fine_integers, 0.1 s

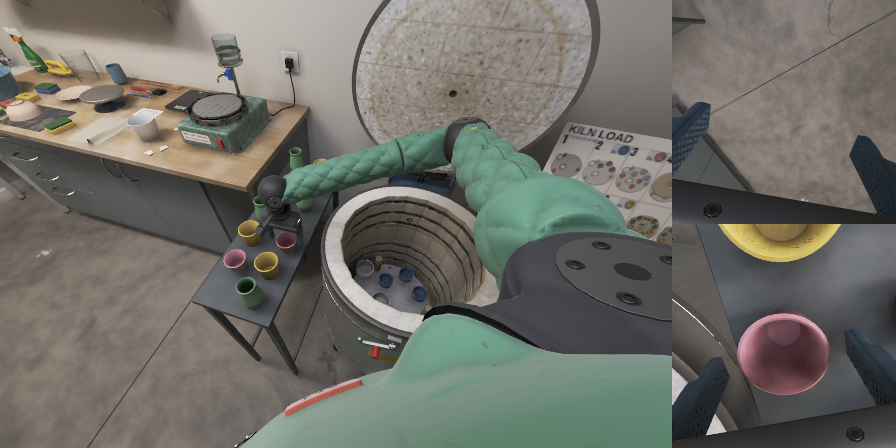R 650 -151 577, -1 0 -100, 72 69 0, 91. L 592 693 1052, 0 0 -100, 0 100 0, 110. Base. Head -30 50. Camera 129 -34 1266, 55 -32 -77, -50 -87 1
64982,-15059,57655,-12286,-28865,48,9132,59233,69288,105223,13,-31391,7,11000,0,0,0,-5239,8729

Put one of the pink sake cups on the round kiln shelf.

65021,-15070,56234,-12305,-28897,15,9132,59184,69290,105237,10,-31402,-8,11000,-3,-1,2,-5231,8727
